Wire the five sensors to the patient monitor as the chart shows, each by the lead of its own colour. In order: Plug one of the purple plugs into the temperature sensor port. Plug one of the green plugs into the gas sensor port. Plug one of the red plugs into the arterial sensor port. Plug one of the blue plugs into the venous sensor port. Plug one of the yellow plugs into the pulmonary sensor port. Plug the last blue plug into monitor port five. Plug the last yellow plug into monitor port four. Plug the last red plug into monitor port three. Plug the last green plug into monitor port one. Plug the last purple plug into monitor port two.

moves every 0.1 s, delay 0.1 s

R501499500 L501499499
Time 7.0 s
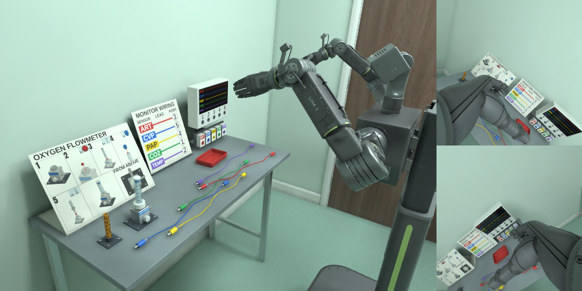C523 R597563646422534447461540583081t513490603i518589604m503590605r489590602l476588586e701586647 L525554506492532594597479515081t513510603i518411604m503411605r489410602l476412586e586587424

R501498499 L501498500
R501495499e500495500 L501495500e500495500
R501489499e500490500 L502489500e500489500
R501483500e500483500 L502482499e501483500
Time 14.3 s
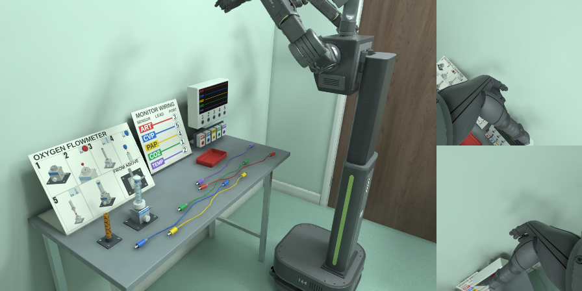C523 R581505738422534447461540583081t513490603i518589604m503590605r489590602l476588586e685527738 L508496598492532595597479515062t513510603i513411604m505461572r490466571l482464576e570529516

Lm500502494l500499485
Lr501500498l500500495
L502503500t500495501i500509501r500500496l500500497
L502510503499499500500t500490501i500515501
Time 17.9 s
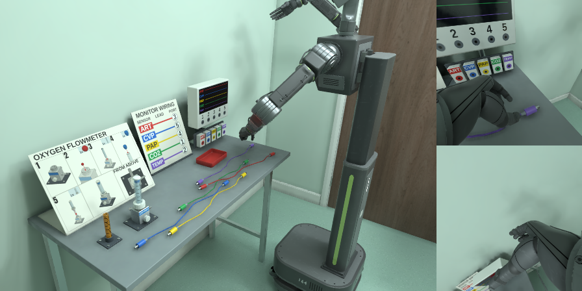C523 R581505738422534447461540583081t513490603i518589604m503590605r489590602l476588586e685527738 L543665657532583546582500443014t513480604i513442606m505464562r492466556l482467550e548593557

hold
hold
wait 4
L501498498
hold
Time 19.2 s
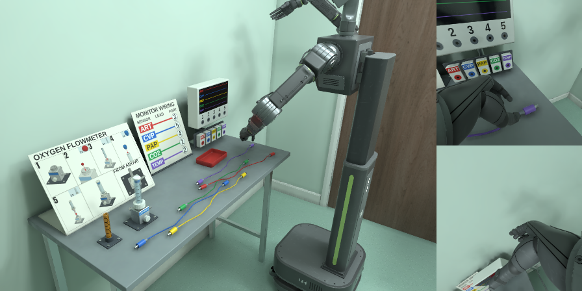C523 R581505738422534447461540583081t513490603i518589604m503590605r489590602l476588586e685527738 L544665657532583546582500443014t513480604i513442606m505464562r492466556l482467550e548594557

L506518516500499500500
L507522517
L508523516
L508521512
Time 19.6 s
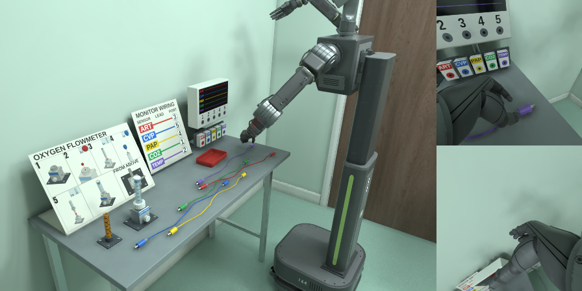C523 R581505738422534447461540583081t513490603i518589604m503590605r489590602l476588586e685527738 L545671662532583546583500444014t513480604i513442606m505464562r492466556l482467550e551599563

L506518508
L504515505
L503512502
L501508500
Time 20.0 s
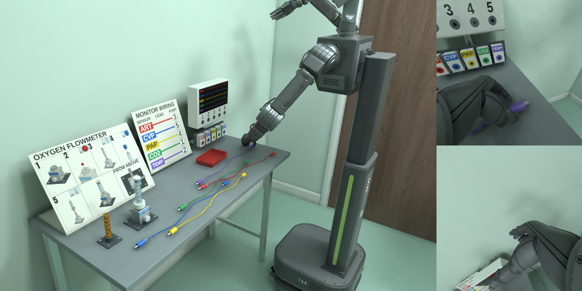C523 R581505738422534447461540583081t513490603i518589604m503590605r489590602l476588586e685527738 L547678666532583546583500444014t513480604i513442606m505464562r492466556l482467550e555604567

hold
hold
L500501499
hold
Li500499499
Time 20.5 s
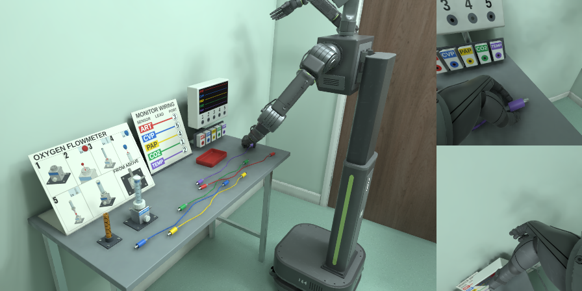C523 R581505738422534447461540583081t513490603i518589604m503590605r489590602l476588586e685527738 L547679666531583546583500444014t513480604i513443606m505464562r492466556l482467550e556605568

hold
hold
L501499500t499496500i500503500
L501498500
L502498501t499496500
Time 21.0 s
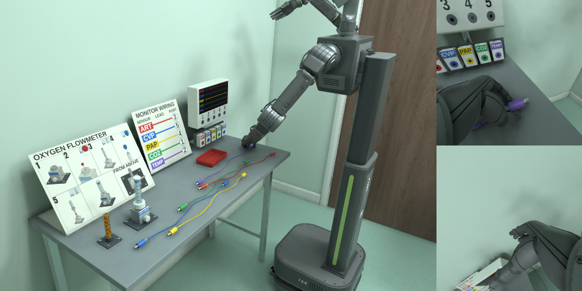C523 R581505738422534447461540583081t513490603i518589604m503590605r489590602l476588586e685527738 L547680666531583546583500444012t513478604i513443605m505464562r492466556l482467550e556605568

Lt500496500i500503500
L502499501t500496500i500503500
L501498501501499500500t500496500i500503500
L501497500501498499500t500498500
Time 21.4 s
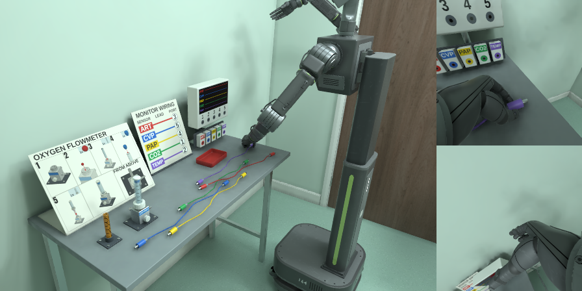C523 R581505738422534447461540583081t513490603i518589604m503590605r489590602l476588586e685527738 L548679667531583546583500444006t513474604i513446605m505464562r492466556l482467550e556605568

L501494499501495498500t500496499i500504499m500500499r500500499
L501490498500491497500t501490497i501510497m500500498r500500498l501500498e501500496
L500487498500486496500t501486495i502514495m500500497r500500497e503501495
L499484500501482494500m500500497l501500498
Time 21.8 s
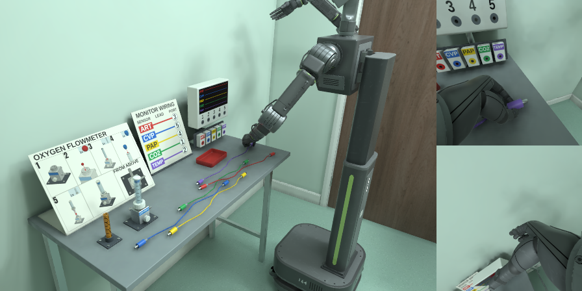C523 R581505738422534447461540583081t513490603i518589604m503590605r489590602l476588586e685527738 L548677667530582549586498450004t513472604i513447605m505464561r492466554l482467549e556606568

L497484502501478493500t501486495i502514495m500500497r500500498l501500498
L493486505501474492500m500500497r500500498
L489489509501471491500r500500498l500500498
L486492513501470491500m500500497r500500498l500500498
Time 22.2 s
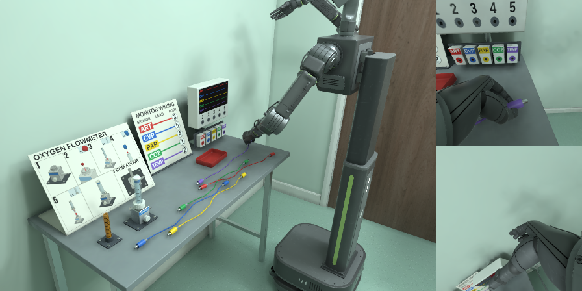C523 R581505738422534447461540583081t513490603i518589604m503590605r489590602l476588586e685527738 L546672668523579556596491473004t513472604i513448605m505463557r492467552l483467547e559607567

L484494515501468490500e515514526
L483496515501468490500m500500498r500500498l500500498e514513531
L483496516501467490500e514512534
L483496516501467490500m500499498r500499498l500499499e515511538
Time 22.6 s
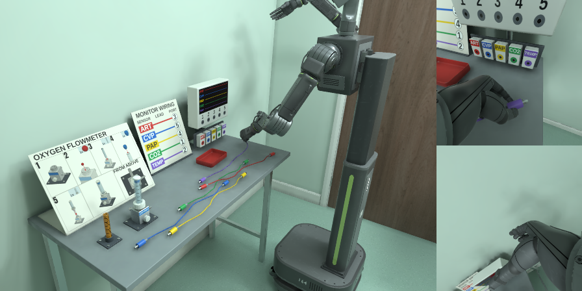C523 R581505738422534447461540583081t513490603i518589604m503590605r489590602l476588586e685527738 L540670674511577563597479509004t513472604i513448605m505463554r492467549l482467544e564612574

L483495517501467490500e514508541
L483495517501467490500
L482495517501468490500
L482496517501469491500
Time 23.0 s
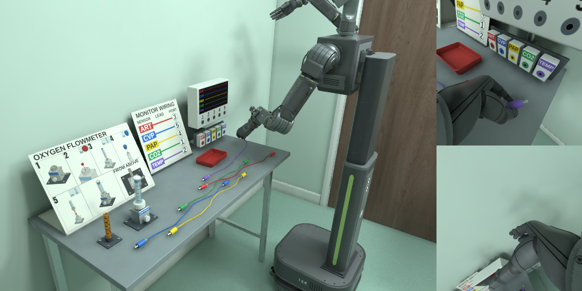C523 R581505738422534447461540583081t513490603i518589604m503590605r489590602l476588586e685527738 L534669680495576565584468544004t513472604i513448605m505462553r492466548l482466544e569615586

L482498517501471491500
L481500517500475492500
L481503516500479494500
L483504513500485496500
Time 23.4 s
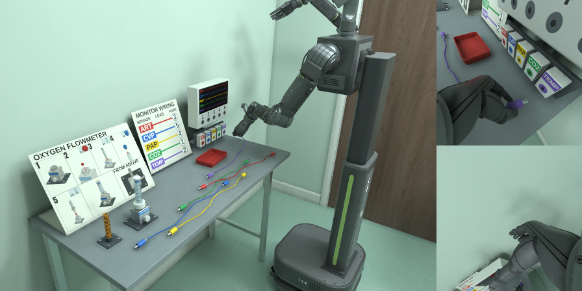C523 R581505738422534447461540583081t513490603i518589604m503590605r489590602l476588586e685527738 L527669686482576562562460567004t512472604i513448605m505462553r492466548l482466544e572614602

L485504510500491497500
L489502506
L492501504500498499500
L495500502
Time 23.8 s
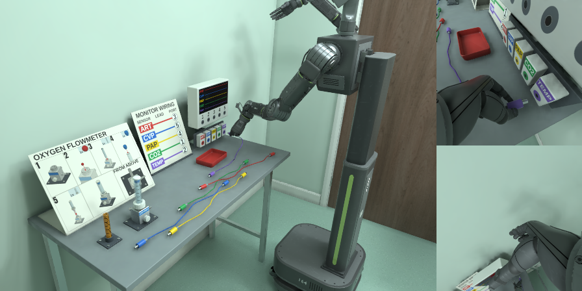C523 R581505738422534447461540583081t513490603i518589604m503590605r489590602l476588586e685527738 L522670689478577560553458573004t512472604i513448605m505462553r492466548l482466544e572610612

L497499501
L498499500
hold
hold
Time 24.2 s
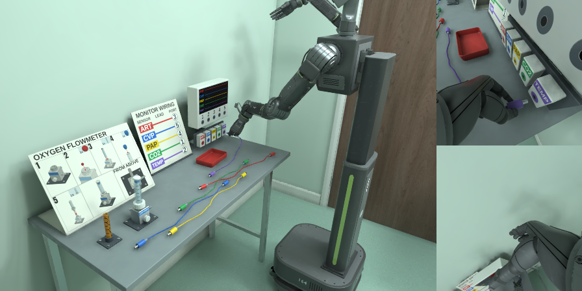C523 R581505738422534447461540583081t513490603i518589604m503590605r489590602l476588586e685527738 L520670690478577560553458574004t512472604i513448605m505462553r492466548l482466544e571609614

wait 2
L498500499501499501500
L497500500
L495499502501498501500
L494499503
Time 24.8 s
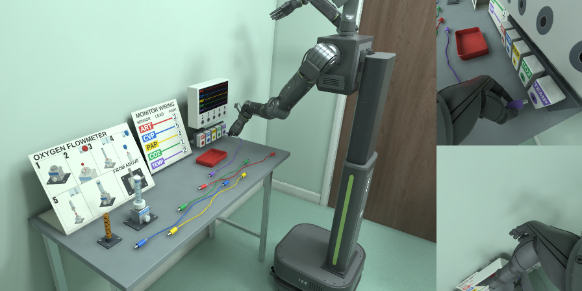C523 R581505738422534447461540583081t513490603i518589604m503590605r489590602l476588586e685527738 L520671690477577560552458574004t512472604i513448605m505462553r492466548l482466544e571608615

L493499504500498501500e493490511
L493499503e492490510
L494499503e492490509
L495499502e493491508
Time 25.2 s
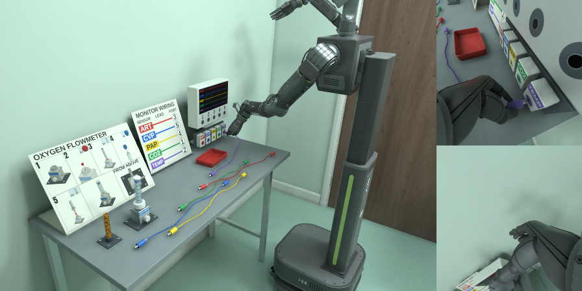C523 R581505738422534447461540583081t513490603i518589604m503590605r489590602l476588586e685527738 L517671692475576560551458575004t512472604i513448605m505462553r492466548l482466544e569606618

L496499501e494492506
Lt504487496r500499499l500499499e495493505
L497499501
L497499501501500500500
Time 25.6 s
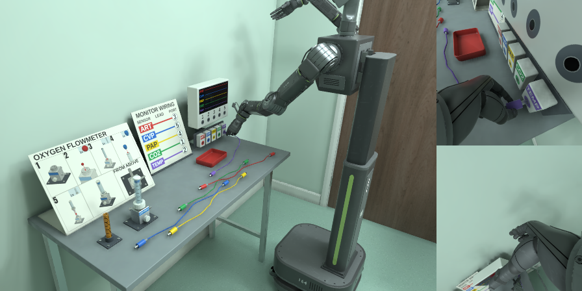C523 R581505738422534447461540583081t513490603i518589604m503590605r489590602l476588586e685527738 L516671692475576559551458575004t511471604i513448605m505462553r492466548l482466543e568604619

hold
Lr499499499
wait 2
L499500500
L500499500
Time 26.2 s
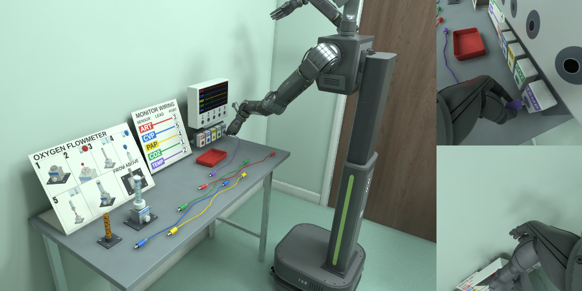C523 R581505738422534447461540583081t513490603i518589604m503590605r489590602l476588586e685527738 L516670693475576560551458575004t511471604i513448605m505462553r491464547l482465543e567604619

L501499499t506487496
L503499497
L504500496
L505500495
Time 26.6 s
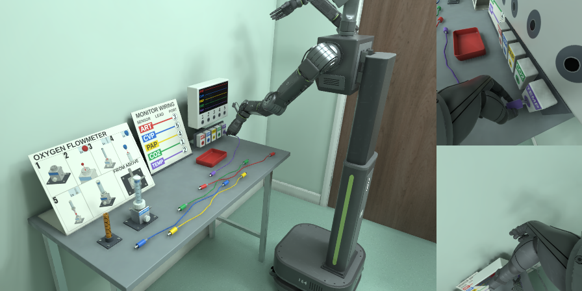C523 R581505738422534447461540583081t513490603i518589604m503590605r489590602l476588586e685527738 L517670693475576560551458575004t513472604i513448605m505462553r491464547l482465543e567604618

hold
L504499496
Lt500486495
hold
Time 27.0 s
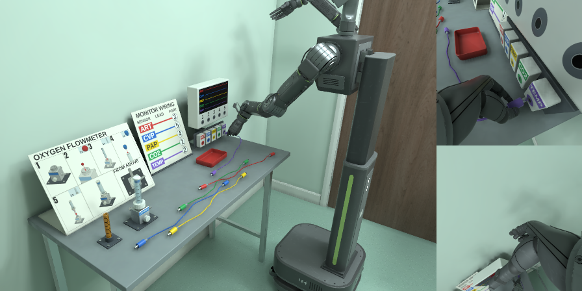C523 R581505738422534447461540583081t513490603i518589604m503590605r489590602l476588586e685527738 L518671692475576560551458575004t515472604i513448605m505462553r491464547l482465543e568606616

hold
hold
hold
hold
hold
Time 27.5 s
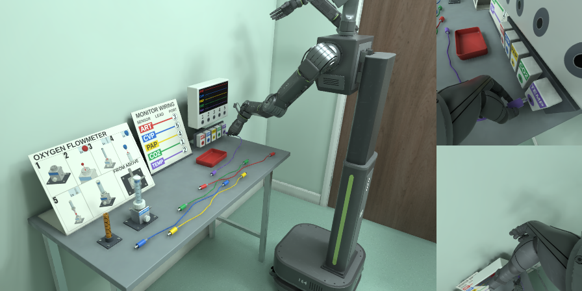C523 R581505738422534447461540583081t513490603i518589604m503590605r489590602l476588586e685527738 L518671691475576560551458575004t515472604i513448605m505462553r491464547l482465543e568606616

hold
Lt499487495
L500499498
hold
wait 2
